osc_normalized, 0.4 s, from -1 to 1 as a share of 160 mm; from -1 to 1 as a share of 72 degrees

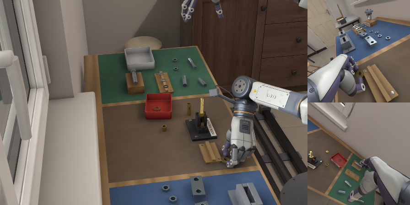R 559 -132 293, 0 0 -100, 100 0 0, 96, tips 15 -12 123, 21 106 124, 4 106 125, -13 107 122, -28 104 102. L 577 269 0, 32 0 -95, -7 -100 -3, 12, tips 17 -27 107, 18 -65 108, 6 -44 69, -10 -40 61, -21 -40 55. Camera 910 1275 867, -10 -84 -53, -99 14 -3

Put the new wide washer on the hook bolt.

[0.000, 0.000, 0.000, 0.000, 0.000, 0.000, -1.00, 0.000, 0.000, 0.000, 0.000, 0.000, 0.000, 0.000, 0.000, 0.000, 0.000, 0.000, 0.000, 0.000, 0.000, 0.000, 0.018, -0.078, 0.158, 0.016, 0.050, -0.052, 1.00, 0.000, 0.000, 0.000, 0.000, 0.000, 0.000, 0.000, 0.000, -0.023, 0.000, -0.001, -0.011, -0.002, -0.008, -0.013]
